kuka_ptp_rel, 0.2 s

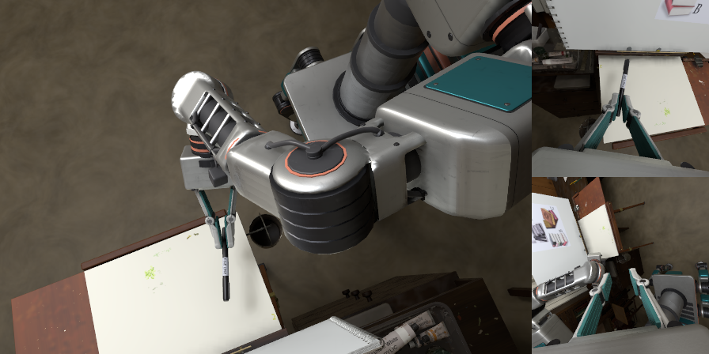R joints 69 46 -50 116 -109 93 43, 494 -108 1167, 10 66 -74, -5 -74 -67, 40. L joints 103 12 -133 99 -141 118 119, 539 293 951, 20 75 -63, 96 -28 -3, 9. Torso joints 362. Camera 490 405 1788, -8 -22 -97, -93 36 -1

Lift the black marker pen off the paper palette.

R: PTP_REL {A1 -0.31, A2 -0.29, A3 -0.24, A4 0.03, A5 -0.38, A6 -0.37, A7 0.23}
L: PTP_REL {A1 2.68, A2 -1.47, A3 2.07, A4 6.57, A5 -0.98, A6 -0.47, A7 0.00}
L: GRIP(0.0)
